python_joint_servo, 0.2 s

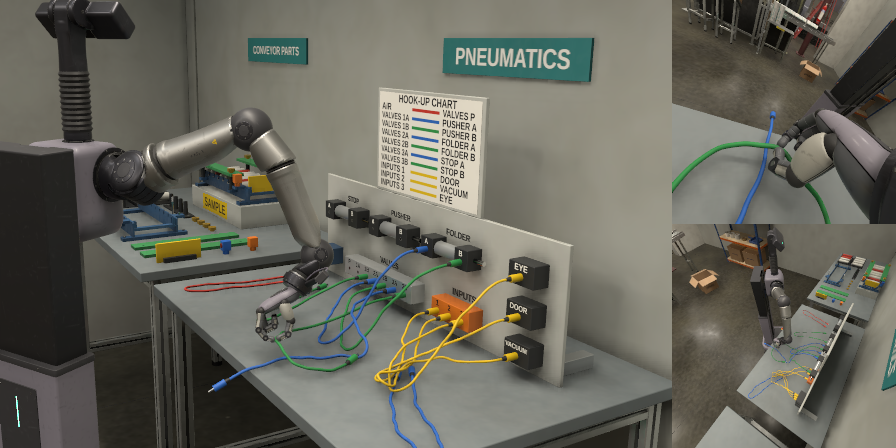R joints 152 56 -60 95 147 59 10, 55 -523 897, -29 -24 -93, -63 78 0, 0, tips 14 30 91, 16 43 93, 6 38 53, -8 37 47. Torso joints 825. Base. Camera -1159 -1370 1488, 84 49 -23, 50 -86 1
arm.servo_j([2.647, 0.974, -1.051, 1.666, 2.561, 1.023, 0.182])
arm.gripper.move(0.000)
arm.move_thumb(0.014, 0.030, 0.091)
arm.move_index(0.016, 0.043, 0.093)
arm.move_middle(0.006, 0.038, 0.053)
arm.move_ring(-0.008, 0.037, 0.047)
torso.move(0.825)
base.move(0.000, 0.000, 0.000)

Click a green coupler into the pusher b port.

arm.servo_j([2.658, 0.970, -1.052, 1.703, 2.591, 1.014, 0.219])
arm.move_thumb(0.016, 0.043, 0.083)
arm.move_index(0.019, 0.030, 0.083)
arm.move_middle(0.006, 0.038, 0.052)
